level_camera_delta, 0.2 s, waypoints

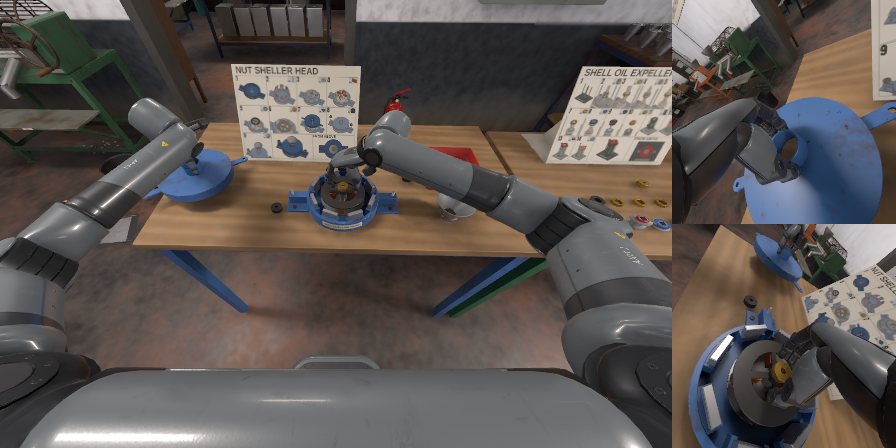R 22 472 480, 1 100 0, -86 1 51, 50, tips 15 12 124, 26 78 125, 6 78 125, -13 41 67. L -452 459 557, 0 100 1, 67 1 -74, 46, tips 16 -14 124, 26 -76 125, 6 -76 125, -14 -42 56. Base. Head 0 54. Camera 552, 0 81 58, 100 0 0

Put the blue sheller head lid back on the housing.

R500499501500460502497t501503500i500500500m500500500r500500499 L500498500500500500486t503469493i499516497m500514496r500500500 B500500500 E500500
